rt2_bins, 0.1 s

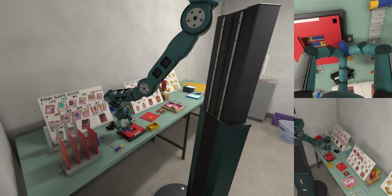R 388 -237 50, 4 7 -100, 100 2 5, 8, tips 0 -7 136, 19 11 137, -7 4 136. Base. Camera 362 534 559, -16 -92 -35, -99 17 1

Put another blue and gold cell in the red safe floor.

0 122 123 129 126 124 163 254 128 128 128 128 128 128 128 128 128 128 128 128
